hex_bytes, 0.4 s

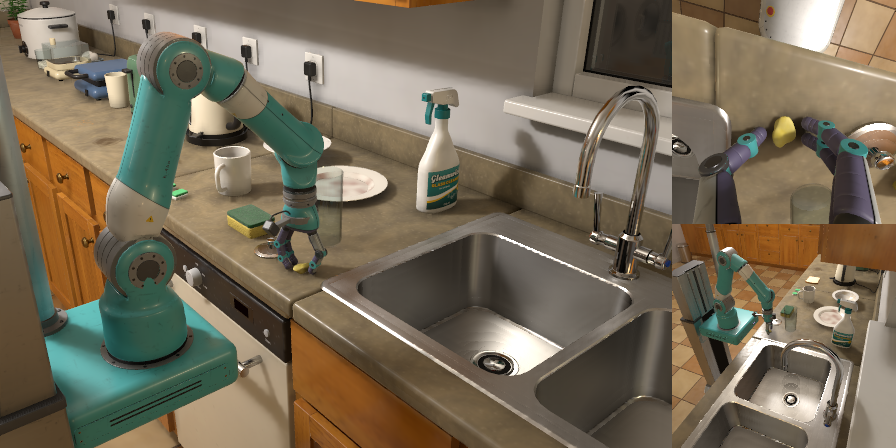R -66 592 1098, -1 100 0, -82 0 58, 35, tips 0 -25 122, 10 24 123, -10 24 123. Camera 777, 0 42 91, 100 0 0

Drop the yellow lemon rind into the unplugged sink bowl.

8007FF80B800800800BA680083A7FF8007C77FE8007CE7FF
